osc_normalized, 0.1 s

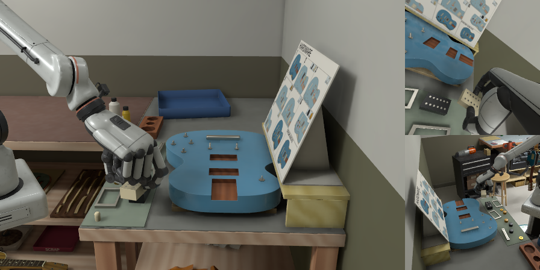R 327 -373 71, 0 0 -100, 60 -80 0, 19, tips 24 39 154, 24 94 156, 9 64 89, -14 60 80, -31 59 73. Base. Camera -5 -1145 512, 52 78 -35, 83 -56 0

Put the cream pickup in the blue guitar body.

[0.028, -0.001, 0.050, 0.001, 0.000, -0.073, 0.94, 0.000, 0.000, 0.000, 0.000, 0.000, 0.000, 0.000, 0.000, 0.000, 0.000, 0.000, 0.000, 0.000, 0.000, 0.000, 0.000, 0.000, 0.000]
